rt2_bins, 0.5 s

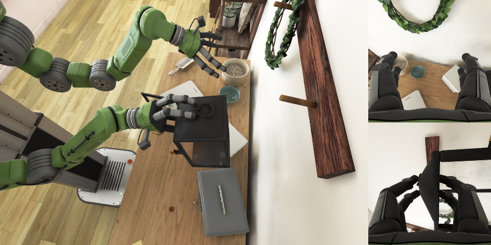R 692 12 481, 96 1 26, 26 1 -96, 36, tips 18 -30 147, 18 23 146, -18 23 145, -18 -30 146. L 746 306 406, 84 10 -53, 11 -99 -1, 126, tips 18 74 147, 18 -74 147, -18 -74 147, -18 74 147. Camera 713 -211 874, -10 45 -89, 99 13 -4

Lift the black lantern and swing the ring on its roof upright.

0 200 154 137 128 126 119 187 128 128 128 128 128 128 128 128 128 128 128 128 132 136 137 130 93 131 0 128 128 128 128 128 128 128 128 128 128 128 128
